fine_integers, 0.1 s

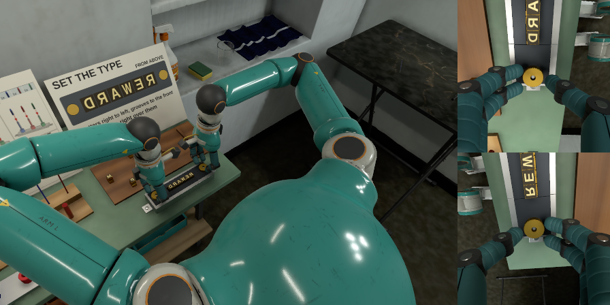R 404 -89 819, 0 4 -100, 100 -3 -1, 24, tips 0 -21 146, 12 20 146, -12 20 147. L 402 73 817, 1 -4 -100, -100 4 -1, 24, tips 0 21 146, 12 -20 147, -12 -20 147. Base. Camera -25 274 1540, 44 -47 -76, -64 -76 10
40371,-8875,81941,-22345,-21588,-421,2392,0,-2110,14595,1152,2004,14634,-1151,1979,14663,40244,7285,81684,21559,-22502,585,2418,0,2141,14592,1151,-1993,14677,-1152,-1981,14666,0,0,0

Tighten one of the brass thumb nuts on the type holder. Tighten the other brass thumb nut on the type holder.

40346,-8863,81844,-16209,-26612,-561,2378,0,-2121,14592,1152,2009,14591,-1151,1979,14659,40255,7249,81684,26411,-16321,392,2395,0,2076,14584,1151,-1935,14668,-1152,-1994,14660,-12,23,2
